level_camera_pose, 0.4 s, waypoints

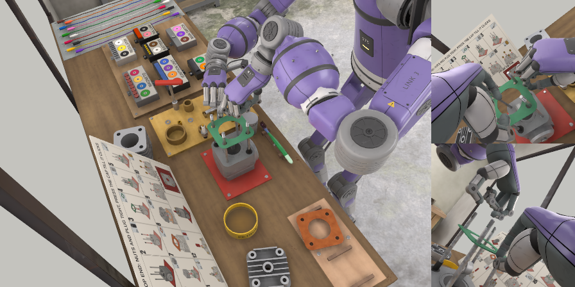R -70 712 619, -6 60 -80, -4 -80 -60, 0, tips 15 31 124, 19 41 117, 6 44 74, -10 40 66. L -6 670 592, 3 100 -1, 90 -3 43, 16, tips 17 -25 107, 17 -69 107, 6 -44 74, -11 -41 69. Base. Camera 891, -9 80 59, 99 11 0
R482678405494560420496420440000t500500500i500500500m500500500r500500500 L499667398503600499590497543016t500500500i500500500m500500500r500500500 B500500500

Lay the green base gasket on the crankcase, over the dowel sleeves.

R483678404494560420496420440022t500502500i492554508 L499667396503600501591497541016m500500499r500500498 B500501500
